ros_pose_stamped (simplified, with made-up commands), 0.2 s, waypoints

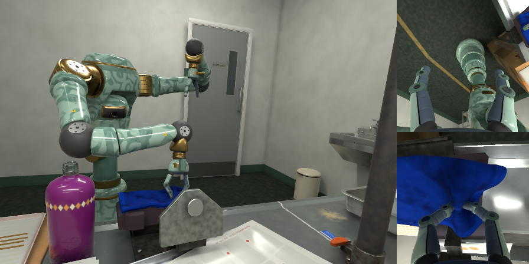R 426 -144 86, 13 -24 -96, 69 72 -9, 6, tips 0 -13 95, 0 3 93. L 305 142 356, 0 0 -100, 0 -100 0, 83, tips 0 50 96, 0 -49 97. Camera 718 -652 357, -42 89 -16, 90 44 6
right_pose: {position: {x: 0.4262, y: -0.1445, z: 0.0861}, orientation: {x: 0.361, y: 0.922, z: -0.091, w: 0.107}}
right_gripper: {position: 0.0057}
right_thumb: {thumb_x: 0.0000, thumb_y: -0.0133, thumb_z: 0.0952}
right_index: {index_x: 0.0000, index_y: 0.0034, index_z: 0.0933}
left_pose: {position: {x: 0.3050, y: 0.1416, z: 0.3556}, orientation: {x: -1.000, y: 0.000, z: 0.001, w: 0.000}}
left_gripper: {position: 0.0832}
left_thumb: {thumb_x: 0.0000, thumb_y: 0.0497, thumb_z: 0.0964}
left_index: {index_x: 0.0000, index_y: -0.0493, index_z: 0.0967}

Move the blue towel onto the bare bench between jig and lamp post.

right_pose: {position: {x: 0.4273, y: -0.1441, z: 0.0843}, orientation: {x: 0.361, y: 0.922, z: -0.089, w: 0.107}}
right_gripper: {position: 0.0000}
right_thumb: {thumb_x: 0.0000, thumb_y: 0.0069, thumb_z: 0.0852}
right_index: {index_x: 0.0000, index_y: -0.0160, index_z: 0.0805}
left_pose: {position: {x: 0.3052, y: 0.1419, z: 0.3555}, orientation: {x: -1.000, y: 0.000, z: 0.001, w: 0.000}}
